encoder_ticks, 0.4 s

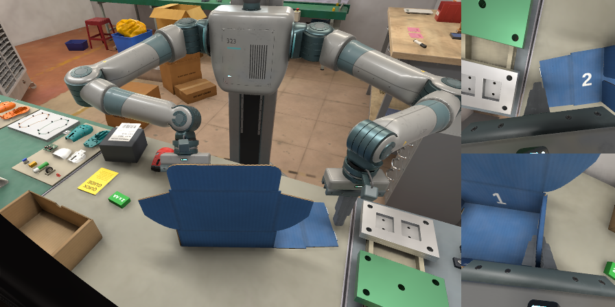R joints 83 31 -94 113 -131 76 -102, 662 -74 20, 53 10 -84, 18 -98 0, 9. L joints 78 52 -79 100 83 -93 57, 609 331 26, 0 0 -100, 17 -99 0, 0. Torso joints 609. Base. Camera 1077 146 595, -76 -17 -63, -21 98 -1
2989,2397,973,3339,555,2918,891,9,2938,2637,1152,3189,2994,986,2698,0,609,0,0,2048

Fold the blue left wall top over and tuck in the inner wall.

2982,2395,968,3331,553,2914,888,7,2932,2644,1152,3200,2991,991,2714,0,608,0,0,2048
